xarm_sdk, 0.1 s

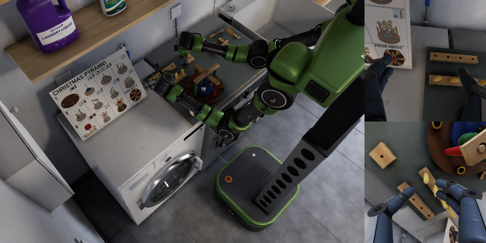R 672 97 976, -1 -1 -100, -87 49 0, 39, tips 0 -29 145, 12 27 147, -12 27 147. L 670 290 994, 71 0 -71, 0 -100 0, 120, tips 0 69 146, 12 -68 147, -12 -68 146. Base. Camera -123 863 2198, 37 -36 -86, -68 -73 1
right.set_servo_cartesian([672.1, 97.0, 976.0, 179.8, -0.4, -119.5])
right.set_gripper_position(261)
right.move_thumb(0.0, -28.8, 145.4)
right.move_index(11.5, 27.0, 146.7)
right.move_middle(-11.5, 27.1, 146.7)
left.set_servo_cartesian([669.9, 290.2, 993.9, 179.8, -44.9, 0.1])
left.set_gripper_position(807)
left.move_thumb(0.0, 69.0, 145.6)
left.move_index(11.5, -68.0, 146.6)
left.move_middle(-11.5, -67.7, 146.5)
base.move(0.0, 0.0, 0.0)

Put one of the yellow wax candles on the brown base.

right.set_servo_cartesian([672.4, 97.8, 967.0, 180.0, -0.1, -119.6])
right.set_gripper_position(262)
right.move_thumb(0.0, -29.1, 145.5)
right.move_index(11.5, 27.3, 146.8)
right.move_middle(-11.5, 27.2, 146.6)
left.set_servo_cartesian([669.7, 290.0, 994.1, 179.9, -44.9, 0.1])
left.set_gripper_position(809)
left.move_thumb(0.0, 68.4, 145.2)
left.move_index(11.5, -67.7, 146.7)
left.move_middle(-11.5, -67.5, 146.7)
